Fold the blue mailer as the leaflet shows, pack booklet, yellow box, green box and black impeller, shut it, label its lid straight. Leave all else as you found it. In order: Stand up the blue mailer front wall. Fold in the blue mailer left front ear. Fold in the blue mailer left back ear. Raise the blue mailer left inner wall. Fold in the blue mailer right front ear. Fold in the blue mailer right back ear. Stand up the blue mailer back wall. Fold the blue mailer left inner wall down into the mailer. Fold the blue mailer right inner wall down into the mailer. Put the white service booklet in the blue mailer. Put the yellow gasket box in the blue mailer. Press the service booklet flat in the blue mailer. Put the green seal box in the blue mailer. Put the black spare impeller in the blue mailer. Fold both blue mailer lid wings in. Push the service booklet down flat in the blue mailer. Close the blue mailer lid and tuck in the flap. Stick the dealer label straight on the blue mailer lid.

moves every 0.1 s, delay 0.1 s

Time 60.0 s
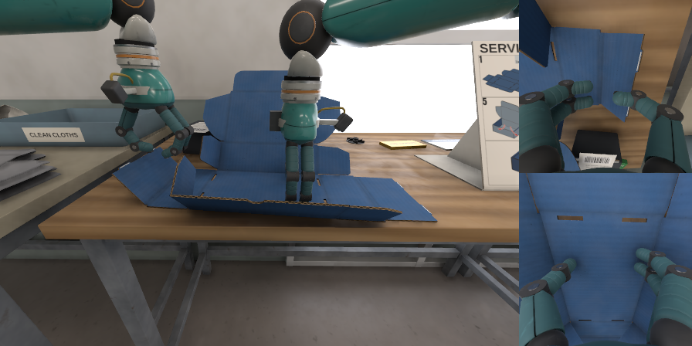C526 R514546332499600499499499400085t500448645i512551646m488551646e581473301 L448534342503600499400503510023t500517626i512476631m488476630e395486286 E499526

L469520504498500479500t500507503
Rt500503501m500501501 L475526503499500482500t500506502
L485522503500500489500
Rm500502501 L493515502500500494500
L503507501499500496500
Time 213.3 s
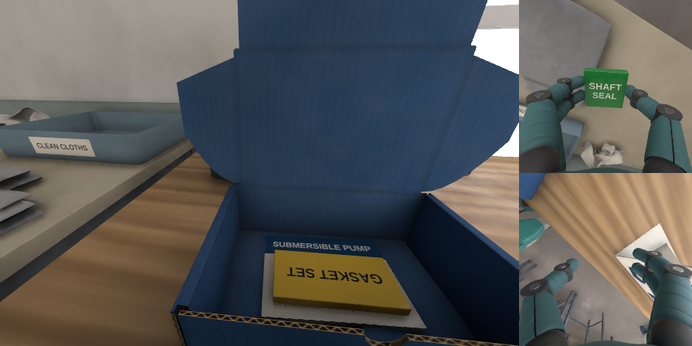C526 R605495283500600500571500571078t500452645i512546647m488547647e630431215 L336502299500600500403500477053t500535645i512465646m488464646e363442226 E499526

B499504544
B500503536
B500502527
B500502518
B500501509
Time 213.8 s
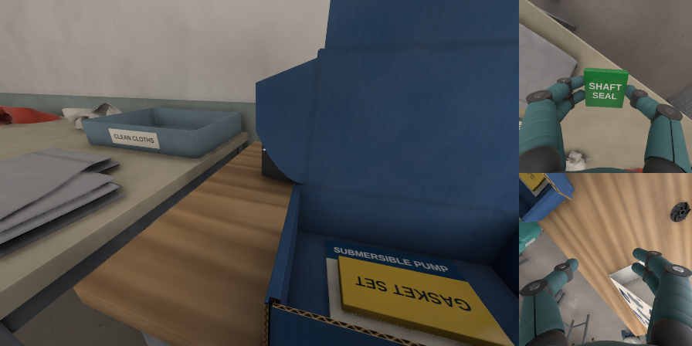C526 R605495283500600500571500571078t500452645i512546647m488547647e630431213 L336502299500600500403500477053t500535645i512465646m488464646e363442229 E499526

hold
hold
R505504506
R510509513
R518516524500501500500
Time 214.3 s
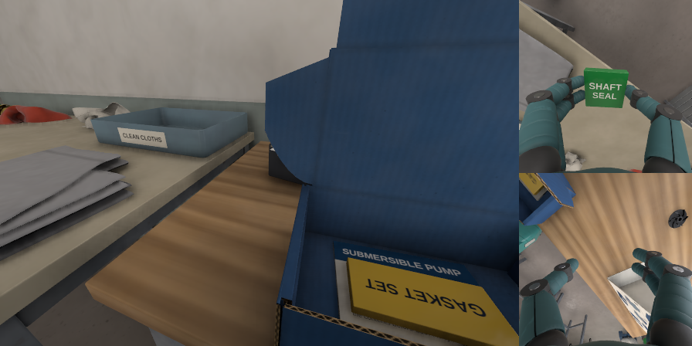C526 R606496284500600500571500571078t500452645i512546647m488547647e631432214 L336502299500600500403500477053t500535645i512465646m488464646e363442229 E499526

R525522534
R529526539500501500500
R531527541500502500500
R532527541
R532527541501501499500
